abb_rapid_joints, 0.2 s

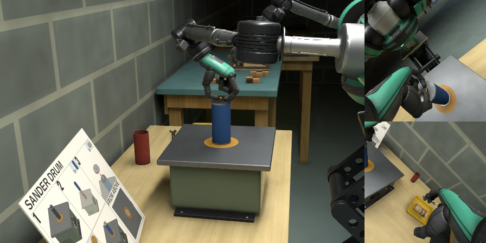R joints -24 77 48 131 79 -77 22, 407 -336 339, 0 -1 -100, 98 18 -1, 76, tips 15 1 125, 24 92 126, 6 92 125, -10 40 66, -22 39 59. L joints 101 7 -95 59 126 -112 -125, 452 4 287, 0 0 -100, 100 -4 0, 6, tips 18 -31 106, 20 -59 109, 6 -45 63, -10 -43 56, -22 -42 51. Torso joints 265. Base. Camera 237 1272 633, 24 -92 -30, -97 -24 -4
T_ROB_R: MoveAbsJ [-23.9,77.4,48.3,130.8,79.0,-76.8,22.1], vmax, fine, tool0;
T_ROB_R: g_MoveTo 75.7;
T_ROB_R: Set_thumb [14.7,1.4,124.6];
T_ROB_R: Set_index [24.0,91.9,125.6];
T_ROB_R: Set_middle [6.1,92.4,125.1];
T_ROB_R: Set_ring [-9.7,40.4,65.6];
T_ROB_R: Set_little [-21.6,38.8,59.2];
T_ROB_L: MoveAbsJ [100.6,6.5,-94.9,59.0,126.0,-112.0,-124.7], vmax, fine, tool0;
T_ROB_L: g_MoveTo 6.4;
T_ROB_L: Set_thumb [17.8,-30.8,106.3];
T_ROB_L: Set_index [19.8,-59.4,108.6];
T_ROB_L: Set_middle [6.3,-45.1,62.8];
T_ROB_L: Set_ring [-10.0,-43.3,55.6];
T_ROB_L: Set_little [-21.7,-41.6,50.8];
Set_torso [265.0];
Set_base [0.0,0.0,0.0];

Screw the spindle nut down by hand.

T_ROB_R: g_MoveTo 75.8;
T_ROB_R: Set_thumb [14.8,0.8,124.5];
T_ROB_R: Set_index [24.0,92.0,125.6];
T_ROB_R: Set_middle [6.1,92.6,125.1];
T_ROB_R: Set_ring [-9.8,40.6,64.8];
T_ROB_R: Set_little [-21.0,38.8,58.4];
T_ROB_L: MoveAbsJ [100.6,6.6,-94.9,59.1,126.0,-112.0,-124.7], vmax, fine, tool0;
T_ROB_L: g_MoveTo 14.9;
T_ROB_L: Set_thumb [16.8,-24.9,106.2];
T_ROB_L: Set_index [18.7,-66.5,107.5];
T_ROB_L: Set_middle [6.3,-43.1,69.8];
T_ROB_L: Set_ring [-10.0,-41.3,61.6];
T_ROB_L: Set_little [-20.7,-39.6,55.8];
